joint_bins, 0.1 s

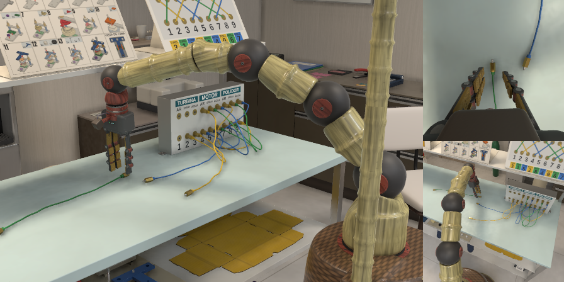R joints -18 40 15 53 -6 71 105, 773 213 865, 7 -9 -99, -99 -10 -6, 44. Torso joints 26. Base. Camera -499 1280 1467, 62 -73 -30, -76 -65 0

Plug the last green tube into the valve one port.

128 129 127 127 129 129 128 85 128 128 128 128
